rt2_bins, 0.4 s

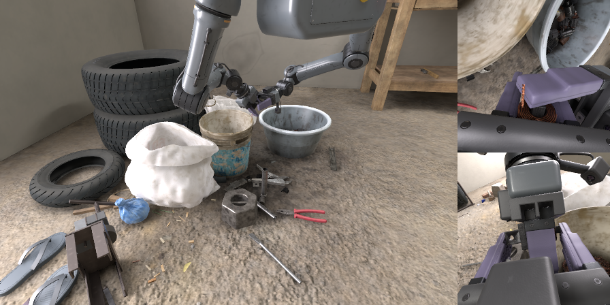R 340 -35 379, -16 97 -17, 99 15 -8, 71. L 350 -66 343, -2 -62 -78, 18 -77 61, 34. Base. Camera -543 572 777, 76 -40 -52, -49 -87 -4

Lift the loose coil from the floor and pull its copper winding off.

0 121 137 129 128 128 128 88 134 119 128 127 131 125 252 128 128 128
